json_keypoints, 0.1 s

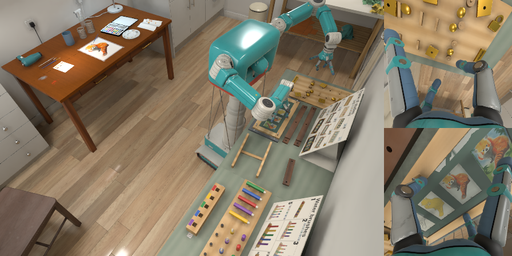R 323 -25 35, 0 -1 -100, -99 -16 0, 100, tips 0 -57 123, 96 0 109, 0 56 124, -96 0 109. L 360 391 160, 0 0 -100, -29 -96 0, 45, tips 0 29 123, 96 0 109, 0 -29 123, -96 0 108. Base. Camera 739 -1179 1246, -46 44 -77, 73 69 -4
{"right": {"points": [322.8, -23.6, 155.0, 381.9, -15.3, 34.8, 263.7, -34.9, 35.1], "thumb": [0.0, -56.7, 123.3], "index": [95.9, 0.0, 108.8], "middle": [0.0, 56.4, 123.6], "ring": [-95.8, 0.0, 109.0]}, "left": {"points": [359.9, 391.6, 279.9, 350.2, 360.4, 160.0, 369.0, 422.5, 159.9], "thumb": [0.0, 29.0, 122.7], "index": [95.6, 0.0, 109.1], "middle": [0.0, -29.2, 122.7], "ring": [-96.1, 0.0, 108.4]}, "base": [0.0, 0.0, 0.000]}

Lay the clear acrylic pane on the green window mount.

{"right": {"points": [322.4, -24.8, 157.7, 387.9, -15.6, 37.4, 256.4, -37.2, 37.9], "thumb": [0.0, -59.5, 122.9], "index": [96.2, 0.0, 108.5], "middle": [0.0, 67.5, 120.6], "ring": [-96.2, 0.0, 108.7]}, "left": {"points": [359.4, 391.4, 280.2, 349.7, 360.1, 160.2, 368.7, 422.5, 160.1], "thumb": [0.0, 29.2, 122.8], "index": [96.6, 0.0, 108.6], "middle": [0.0, -28.7, 122.7], "ring": [-96.0, 0.0, 108.6]}}
